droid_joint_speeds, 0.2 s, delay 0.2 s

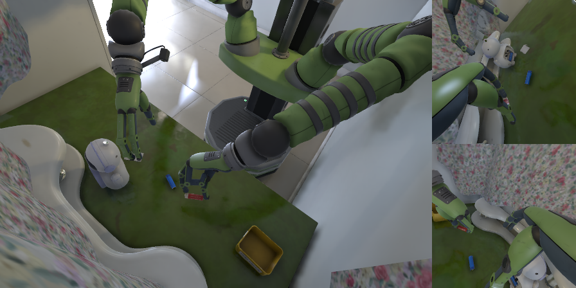R joints 17 56 53 77 -59 29 13, 800 -10 185, 12 31 -94, 82 51 27, 118, tips 15 -28 141, 24 110 143, 6 111 144. L joints 18 46 29 85 -17 18 -67, 797 164 97, 39 7 -92, -42 90 -11, 25, tips 16 -12 147, 15 -68 144, 6 -36 67. Torso joints 359. Camera 975 293 644, -50 -28 -82, -61 78 11

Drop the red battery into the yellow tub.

[-0.15, 0.38, 0.20, -0.40, 0.12, 0.46, -0.90, 0.00, 0.000, 0.000, 0.000, 0.000, 0.000, 0.000, 0.000, 0.000, 0.000, -0.28, -0.19, -0.64, 0.04, 0.09, -0.14, 0.59, 0.91, 0.000, 0.000, 0.000, 0.000, 0.000, 0.000, 0.000, 0.000, 0.000, 0.000]
